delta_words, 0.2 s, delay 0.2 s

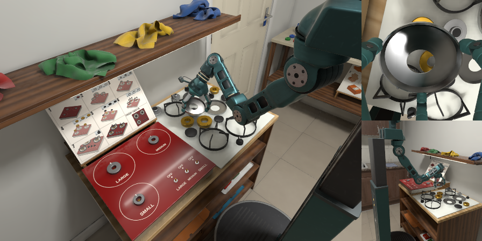R 31 677 863, -17 98 11, 80 7 59, 117, tips 0 -69 153, 57 33 152, -56 33 153. Base. Camera 834, -4 67 74, 100 6 0

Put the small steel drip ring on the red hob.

R left 62 up 15 near 77 tipnear 1 ccw 7 tipleft 2 close 15t500509500i484491501m514492500 B500500500
